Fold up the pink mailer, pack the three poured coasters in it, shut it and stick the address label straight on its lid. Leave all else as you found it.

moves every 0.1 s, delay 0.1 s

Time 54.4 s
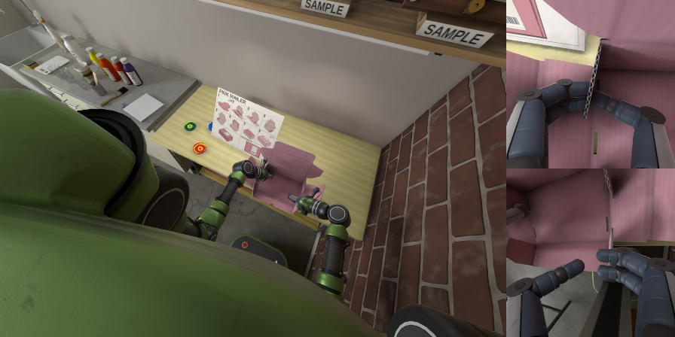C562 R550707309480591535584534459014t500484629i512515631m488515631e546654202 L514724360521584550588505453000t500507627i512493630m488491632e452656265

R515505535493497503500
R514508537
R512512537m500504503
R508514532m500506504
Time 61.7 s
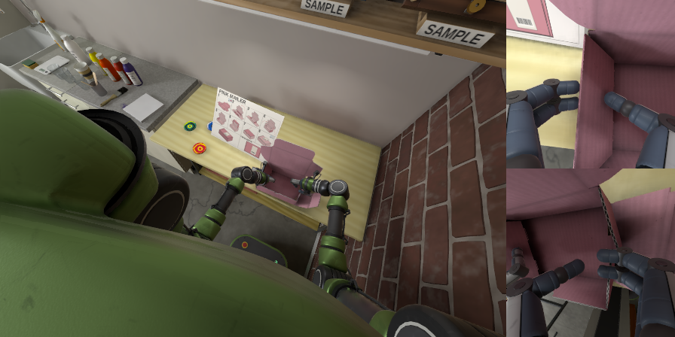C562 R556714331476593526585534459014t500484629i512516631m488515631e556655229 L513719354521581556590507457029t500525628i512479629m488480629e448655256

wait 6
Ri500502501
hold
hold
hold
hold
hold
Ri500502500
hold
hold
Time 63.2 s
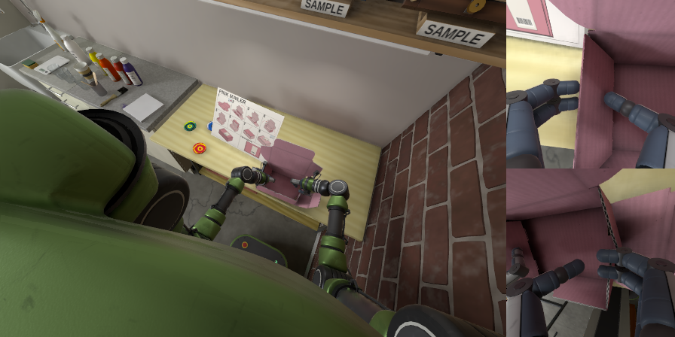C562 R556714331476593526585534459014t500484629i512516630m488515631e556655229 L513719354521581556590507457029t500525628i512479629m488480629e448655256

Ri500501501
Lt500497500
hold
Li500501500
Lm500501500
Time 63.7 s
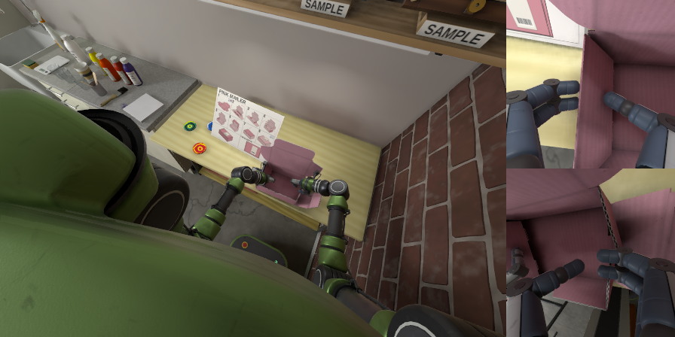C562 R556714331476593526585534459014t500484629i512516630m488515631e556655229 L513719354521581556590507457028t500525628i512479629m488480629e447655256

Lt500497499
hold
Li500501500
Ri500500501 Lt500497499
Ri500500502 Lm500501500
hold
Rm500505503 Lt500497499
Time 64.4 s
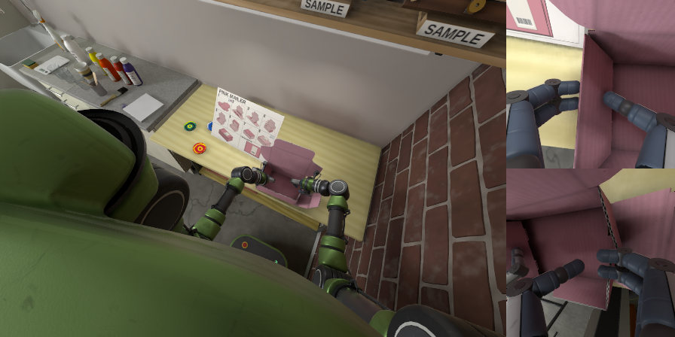C562 R556714331476593526585534459014t500484629i512515630m488515631e556655229 L513719354521581556590507457026t500524629i512481629m488481629e447655256

hold
hold
R498498498 Lt500497499i500501500
R501491497501500500500
R512481493506503497500
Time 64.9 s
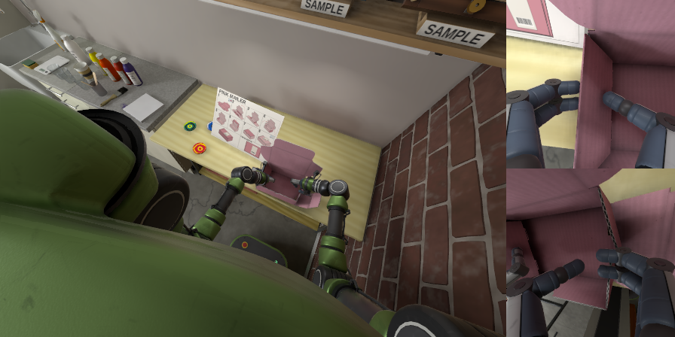C562 R556713331476593526585534459015t500484629i512515632m488516631e556655229 L513719354521581556590507457025t500523628i512481629m488481629e447655256

R525472489511507493500i500500499m500503502 Lt500497499i500502500m500501500
R536467484516511491500m500499499 Lt500496499m500502500
R543468481518512491500m500496498 Li500503499
R551477478518513495500m500496497 Lt500496499i500504499m500503500
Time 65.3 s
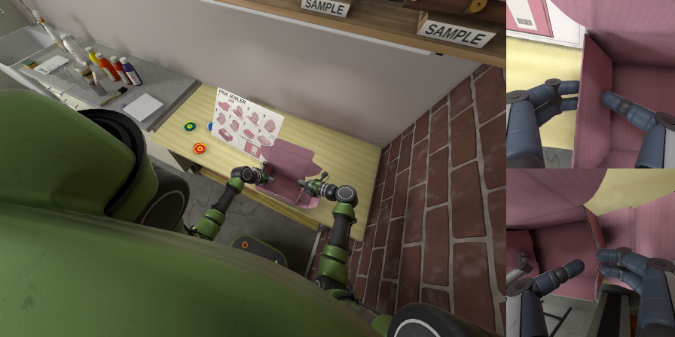C562 R565705327485591539584533456016t500484629i512515631m488519633e553656221 L513719354521581556590507457024t500522628i512481630m488481630e447655255

R558488477518512500500 Lt500495499i500505499m500504499
R562501476517511505500 Lt500495498i500505498m500505498
R561512477517510508500t500496501i500504500m500503500 Lt500494498i500506498m500505498
R549528480515508510500t500496500 Lt500493497m500505498
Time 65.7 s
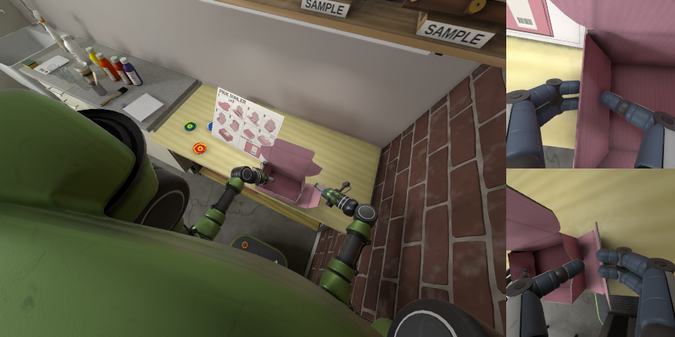C562 R584701321491581558577543453015t500484629i512516631m488516630e549656213 L513719354521581555590507457021t500521628i512482630m488483630e448655256

R534541485513506510500t500496500m500503500 Li500506498m500505498
R516550491510504509500t500496500i500504500m500504500 Lt500492497i500507498m500506498
R500551498509503509500t500496500m500504500 Lt500492496i500507497
R481536506508502510500t500496500i500504500m500504500 Lt500491496i500508497m500507498
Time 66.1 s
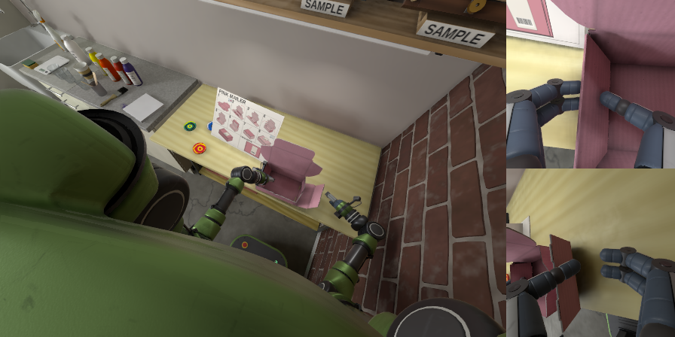C562 R594714317486570570568558456025t500478630i512520631m488520631e551656217 L513719354521581555590507457019t500520628i512483630m488484629e447655256

R465517513508501511500t500497500i500504500m500504500 Lm500507497
R456498517507499510500t500496500i500504500m500504500 Lt500490496m500507497
R454487518507498509500t500496500i500504500m500504500 Lt500490495i500509496m500508497
R455482519505497504500t500494500i500504500m500504500 Lt500489494m500508496
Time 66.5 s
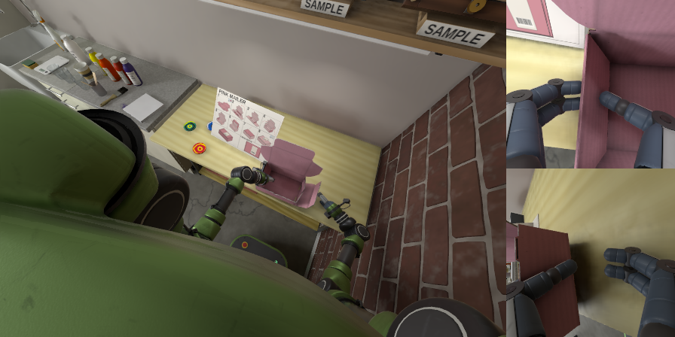C562 R584720321479561576561569461034t500474630i512525631m488525631e553656219 L513719354521581555590507457018t500519628i512484630m488485629e447655256

R456481519502496499500
R459484518498495492500t500496500 Lt500488494i500510496m500509496
R463488517495495486500
R469493514493496481500
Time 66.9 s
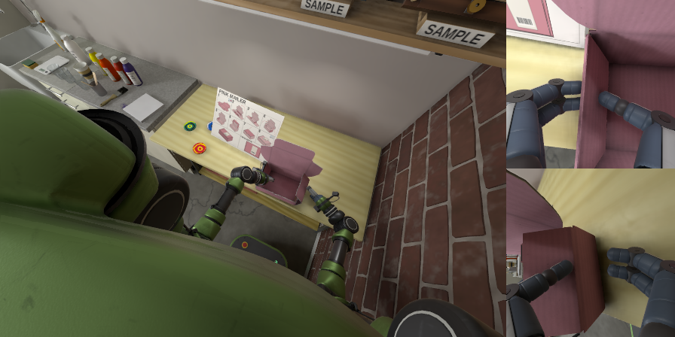C562 R572714327476560576562570465041t500469629i512528631m488528631e550656215 L513719354521581555590506457016t500518628i512484630m488485629e448655256

R475495511492497479500 Lt500488494i500511495m500510495
R480499508491498479500
R483502507491498479500
R487506506491499479500t500500501
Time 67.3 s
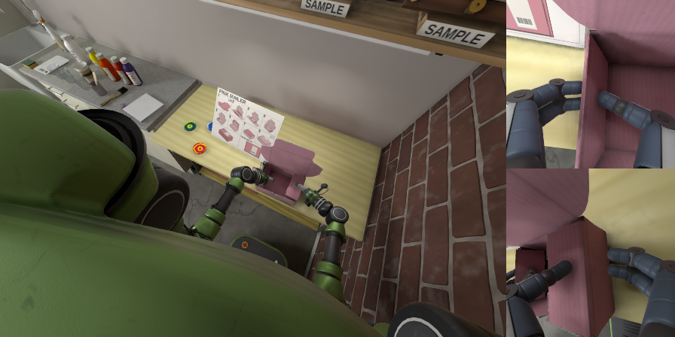C562 R562713331489572568578548461042t500469629i512528631m488528631e549655211 L513719354521581555590506457015t500517628i512485630m488486629e448655256

R489508504492499480500t500503501i500497500m500497500
R494509502492499482500t500501500i500498499m500499499
R497508500493500484500t500503499i500497499m500497499
R500507499494500486500i500498499
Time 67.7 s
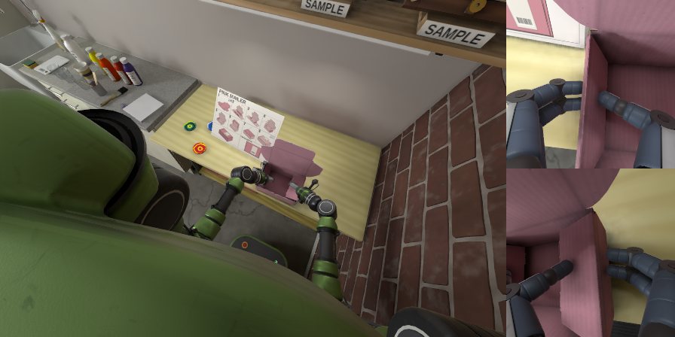C562 R559716333505579561587526459039t500470629i512526631m488527630e550655210 L513719354521581555590506457014t500517628i512485629m488486629e448655256

R502507498494501487500t500504499i500497499m500497499
R502505498495500488500
R503504498495501489500i500497500m500498500
R503503498496500490500t500502500i500498500m500498500 Lt500488493i500511494m500510495
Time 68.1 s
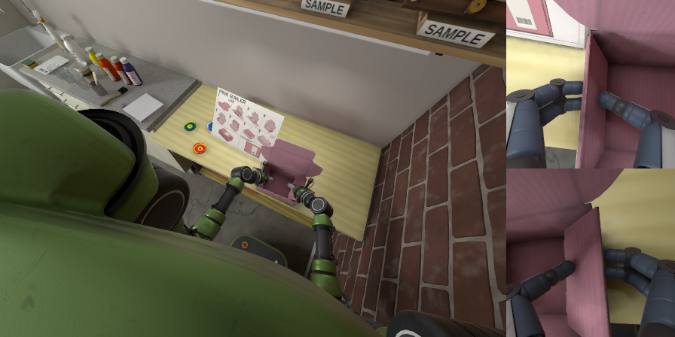C562 R560718332518581556590510457034t500473628i512524630m488524629e551655211 L513719354521581555590506457014t500517628i512486629m488486629e448655256

R504503497496500490500i500498500m500498500
R504503497497499490500t500503500m500498500
R505502497497499491500i500499500 Lt500491496i500507497m500506497
R504501498498500493500i500499500
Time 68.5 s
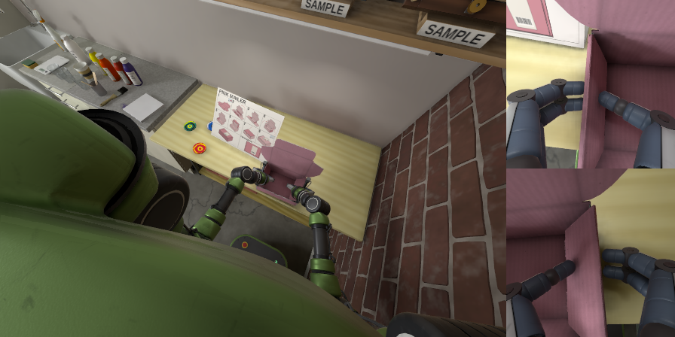C562 R561719332527581552590498457032t500473629i512522630m488522629e551655211 L513719354521581555590507456013t500517628i512487629m488488629e448655256

Rt500504499i500499500m500499500 Lt500489495i500508497m500507497
Ri500499500m500499500 Lt500487493i500509495m500508496
Ri500499500m500499500 Li500510495m500509496
Ri500499500m500499500 Lt500486493
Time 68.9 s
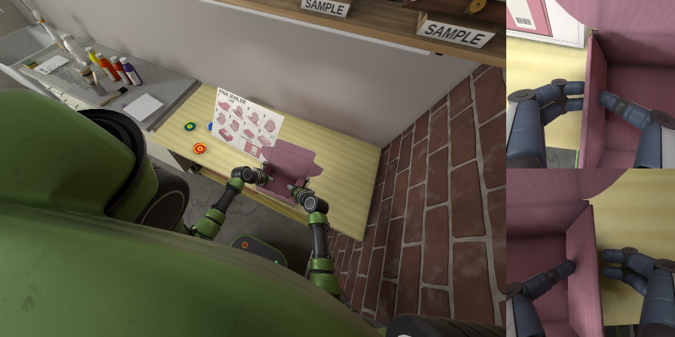C562 R562719331530581551590493457030t500473629i512521630m488521629e552655211 L513719354521581555590507456013t500517628i512487629m488488629e448655256

Rt500504499i500499500
Ri500499500m500499500
hold
Rt500504499i500499500m500499500
hold
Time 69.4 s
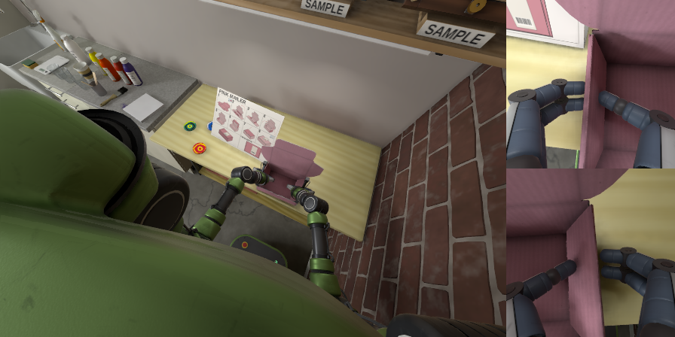C562 R562719331531581551590493457028t500474629i512519630m488520629e552655211 L513719354521581555590507456012t500517629i512487629m488488629e448655256

hold
Rt500504499i500499500m500499500
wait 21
Lt500486492i500509496
hold
hold
hold
hold
hold
hold
hold
hold
hold
hold
hold
Ri500499500m500499500
hold
Rt500504498
hold
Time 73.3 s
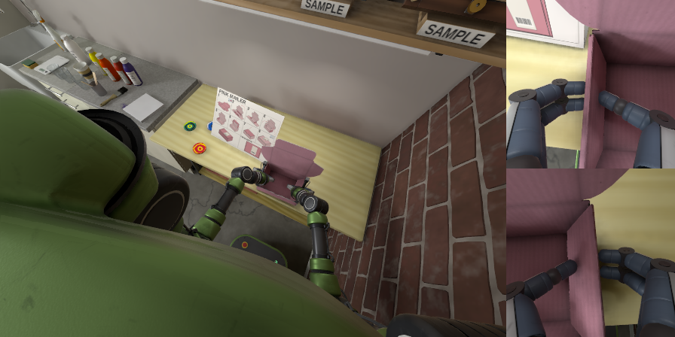C562 R562719331531581551590493457025t500475629i512517629m488518629e552655211 L513719354521581555590507457012t500517629i512488629m488489629e448655256

hold
Rt500504499
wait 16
Lt500486491m500507497
hold
hold
hold
hold
hold
hold
hold
hold
hold
R505499497499497498500 L497499501501502502500t500488493i500507497m500506497
R509498496498495496500t500503499i500501500m500501500 L495498503502504505500t500495498i500503499m500502499
R512497495497492493500t500502500i500504501m500504501 L494497504504507507500t500501500i500499500m500499500
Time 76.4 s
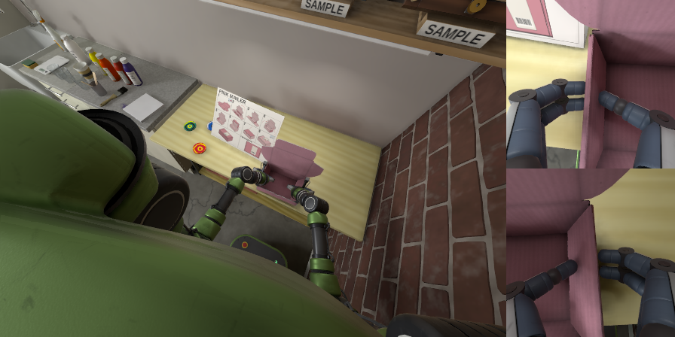C562 R563719331531581551590492458025t500475630i512517629m488518629e552655211 L513719354521581556589508456012t500517629i512488629m488489629e448655256

R512497496497490491500t500500499i500508501m500508501 L493497505505509509500
R510497497495487489500i500508501m500507501 L494497505506512511500t500499499i500497500m500497501
R508497499494485487500 L495497505506515513500i500498500m500498500
R506497500493483485500t500508497 L496496505507517514500t500499497i500494500m500493500
